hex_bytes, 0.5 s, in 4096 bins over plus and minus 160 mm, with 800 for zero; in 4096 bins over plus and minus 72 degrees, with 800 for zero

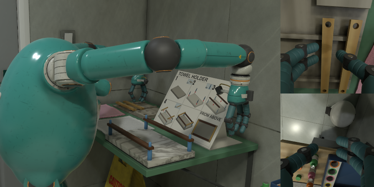R 314 329 1047, 0 100 1, 69 -1 73, 29, tips 0 -24 145, 12 23 146, -12 23 146. L -2 442 1932, -1 100 0, -83 -1 -55, 28, tips 0 23 145, 12 -22 147, -12 -22 146. Base. Camera 507, 1 21 98, 100 -3 0

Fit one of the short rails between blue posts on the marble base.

800800800800800800C408008008008008008008008008007BB7FB99A80180080EC68800800800800800800800800800800800800
